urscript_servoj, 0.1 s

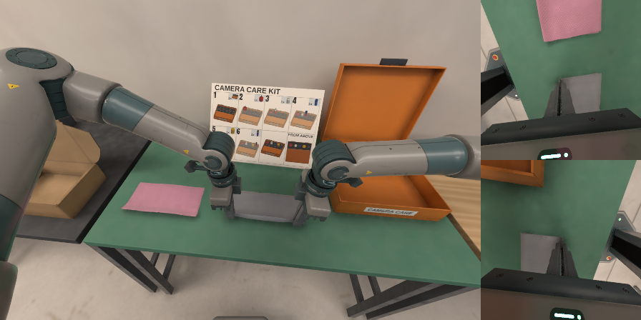R joints 85 47 -97 135 -100 81 5, 432 -176 21, 1 8 -100, -99 12 0, 4. L joints 102 20 -116 122 -92 61 3, 457 30 22, -1 -8 -100, 99 -12 0, 4. Torso joints 632. Base. Head 0 44. Camera 137 -1 561, 72 0 -69, 0 -100 0
servoj([1.4808, 0.8155, -1.6856, 2.3492, -1.7521, 1.4095, 0.0905]) # right
rq_move(247) # right
servoj([1.7884, 0.3493, -2.0260, 2.1337, -1.6063, 1.0612, 0.0589]) # left
rq_move(248) # left
set_torso([0.632])
set_base([0.000, 0.000, 0.0000])
set_head([-0.0008, 0.7603])

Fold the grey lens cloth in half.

servoj([1.4737, 0.8129, -1.6889, 2.3451, -1.7577, 1.4063, 0.0903]) # right
rq_move(243) # right
servoj([1.7792, 0.3478, -2.0314, 2.1300, -1.6126, 1.0583, 0.0593]) # left
rq_move(245) # left
set_base([0.000, 0.000, 0.0001])
set_head([-0.0028, 0.7576])
